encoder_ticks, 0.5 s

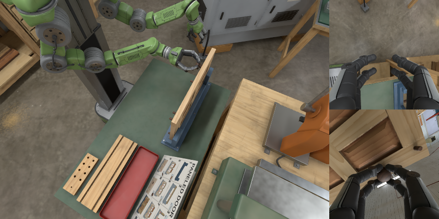R joints -46 -29 83 42 81 54 -174, 599 79 303, 100 0 0, 0 87 49, 4, tips 20 -10 145, 18 11 145, -18 12 145, -18 -12 145. L joints 20 -23 75 67 129 123 -68, 497 391 169, 26 25 -93, 97 -7 25, 35, tips 19 25 146, 18 -26 147, -18 -26 147, -18 25 147. Torso joints 693. Base. Camera 712 -497 972, -19 38 -91, 88 47 1
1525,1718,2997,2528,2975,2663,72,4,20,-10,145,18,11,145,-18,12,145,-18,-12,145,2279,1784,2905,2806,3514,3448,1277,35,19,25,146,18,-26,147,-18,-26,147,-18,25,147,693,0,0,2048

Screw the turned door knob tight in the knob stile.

1526,1741,2943,2584,2998,2668,386,0,19,0,140,18,-4,138,-18,-4,138,-18,6,137,2279,1784,2908,2805,3512,3451,1275,35,19,25,146,18,-26,147,-18,-26,147,-18,25,147,692,0,0,2048
